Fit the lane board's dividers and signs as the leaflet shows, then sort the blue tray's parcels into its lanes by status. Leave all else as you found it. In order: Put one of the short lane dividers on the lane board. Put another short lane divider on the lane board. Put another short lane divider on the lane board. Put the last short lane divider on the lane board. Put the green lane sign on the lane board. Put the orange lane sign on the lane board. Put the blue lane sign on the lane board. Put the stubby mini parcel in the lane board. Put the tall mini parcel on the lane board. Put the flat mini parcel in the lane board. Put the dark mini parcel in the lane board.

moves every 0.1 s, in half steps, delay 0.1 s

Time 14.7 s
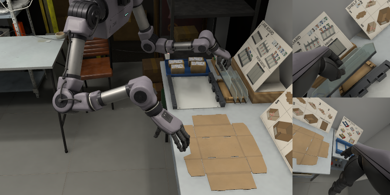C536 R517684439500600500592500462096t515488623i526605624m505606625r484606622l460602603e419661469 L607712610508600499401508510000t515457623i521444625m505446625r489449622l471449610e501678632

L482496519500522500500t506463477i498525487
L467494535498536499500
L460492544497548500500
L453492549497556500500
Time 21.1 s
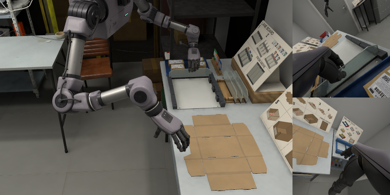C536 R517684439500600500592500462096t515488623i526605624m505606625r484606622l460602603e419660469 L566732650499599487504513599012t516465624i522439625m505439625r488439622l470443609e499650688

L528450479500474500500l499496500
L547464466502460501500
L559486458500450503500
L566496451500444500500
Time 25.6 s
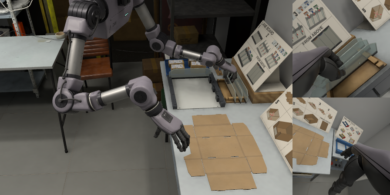C536 R517684439500600500592500462096t515488623i526605624m505606625r484606622l460602603e419661469 L619735611508600499401508509000t515458624i521446626m505447624r489449621l471450610e513674626

L496448499i498526486l500501499
L489430501l500503499
L482422500i498527486l500504499
L482428500
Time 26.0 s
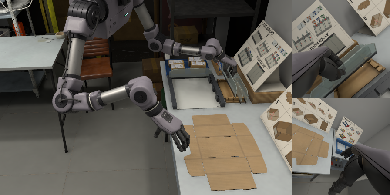C536 R517684439500600500592500462096t515488623i526605624m505606625r484606622l460602603e419660469 L617720611508600499401508509000t515458623i521446626m505447624r489449621l472451609e509675629

L486444501
L493468499r500503499l500501500
hold
hold
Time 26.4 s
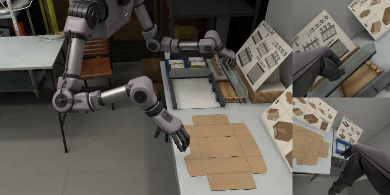C536 R517684439500600500592500462096t515488623i526605624m505606625r484606622l460602603e419660469 L615713611508600499401508509000t515457623i521445626m505447624r489449621l472451610e508675630

hold
L492498504500510500500
L478496507500522500500
L460496513499536502500
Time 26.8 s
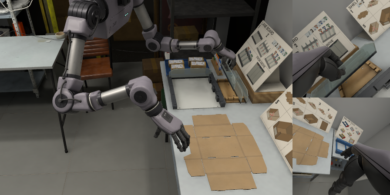C536 R517684439500600500592500462096t515488623i526605624m505606625r484606622l460602603e419660469 L613712611508600499402508517000t515457623i521445626m505447624r489449621l472451610e506676634

L449494517499548502500
L442494519500554500500
L439494519499558502500
L440498518499560502500
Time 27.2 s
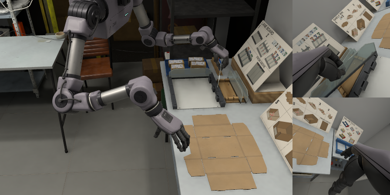C536 R517684439500600500592500462096t515488623i526605624m505606625r484606622l460602603e419660469 L600711615506600496416508553000t515457623i521445626m505447624r489449621l472451610e500674652

L439500519497560500500t506462476i498528485m500510495l500502499
L439504519496558502500
L439506519497558503500
L442506519499558502500
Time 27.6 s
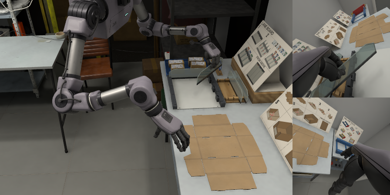C536 R517684439500600500592500462096t515488623i526605624m505606625r484606622l460602603e419660469 L586712619504600493448508585000t515458623i521445626m505447624r489449621l472451609e498665671

L442506519499558502500
L440506518497558503500
L440508518497558503500
L446516517499552502500
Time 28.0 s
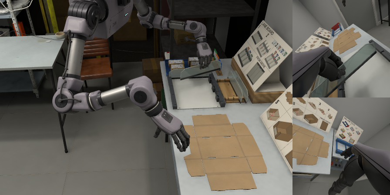C536 R517684439500600500592500462096t515488623i526605624m505606625r484606622l460602603e419660469 L573714622500600491489509599000t515458623i521445626m505447624r489449621l472451609e499658680

L454526514499544502500
L469542508499530502500
L486554504499514502500
L496548502500506500500l499502499
